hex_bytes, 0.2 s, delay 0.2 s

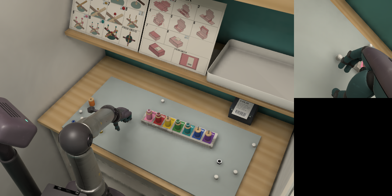R -180 1199 976, 0 100 0, 35 0 94, 43, tips 15 18 124, 24 76 126, 6 76 125, -10 40 66, -21 39 60. Base. Camera 1277, -3 72 69, 100 4 0

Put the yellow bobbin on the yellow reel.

96C79C86D80C7F97CA8C4800800800800800800800800800800800800800800800800800800
